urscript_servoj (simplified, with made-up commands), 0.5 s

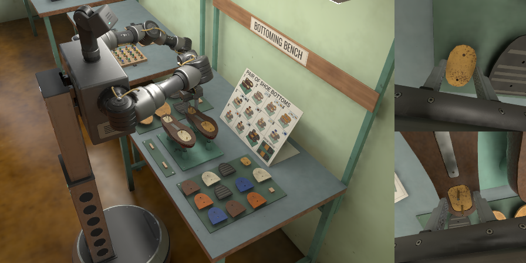R joints 93 -14 -113 73 -68 10 85, 498 69 132, 0 0 -100, -100 -5 0, 46. L joints 82 25 -132 44 -50 25 -152, 635 413 18, 0 0 -100, -100 7 0, 49. Torso joints 836. Base. Camera -173 -1308 1315, 34 67 -66, 89 -46 0
right: servoj([1.6227, -0.2386, -1.9696, 1.2669, -1.1955, 0.1693, 1.4793])
right: rq_move(148)
left: servoj([1.4307, 0.4311, -2.3124, 0.7627, -0.8658, 0.4378, -2.6598])
left: rq_move(141)
set_torso([0.836])
set_base([0.000, 0.000, 0.0000])

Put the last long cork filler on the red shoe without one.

right: servoj([1.7182, -0.0783, -1.9496, 1.4182, -1.2094, 0.2054, 1.4574])
left: servoj([1.5975, 0.5284, -2.1841, 1.2403, -1.0017, 0.2031, -2.4283])
left: rq_move(143)
